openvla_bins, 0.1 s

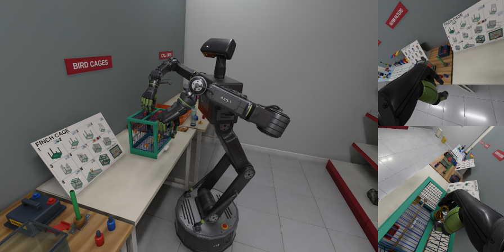R -241 -109 1213, -10 91 40, -24 37 -90, 42, tips 15 18 124, 21 75 126, 4 76 126, -13 76 122, -28 78 110. L -81 37 738, -4 91 41, 97 -5 22, 10, tips 15 -29 125, 15 -64 126, 6 -43 74, -9 -40 66, -22 -39 60. Base. Camera 691, 5 -91 -41

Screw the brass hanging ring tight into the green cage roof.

128 128 129 131 101 116 112 128 128 128 128 128 128 128 128 128 128 128 128 128 128 128 128 128 128 128 128 128 26 128 128 128 128 128 128 128 128 128 128 128 128 128 128 128 128 128 128
